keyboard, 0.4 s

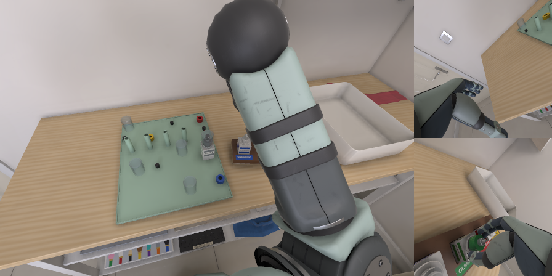R 214 500 441, 0 100 0, 94 0 34, 36, tips 12 15 104, 20 63 105, 6 64 106, -8 34 55. L -493 395 83, 0 100 0, 54 0 -84, 81, tips 13 10 103, 18 -89 104, 3 -89 105, -11 -90 102. Base. Head -33 48. Camera 598, 0 75 66, 100 0 0

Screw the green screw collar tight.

R> a1 r2 x18 thumb 1 8 0 index 0 -7 0 middle 0 -8 0
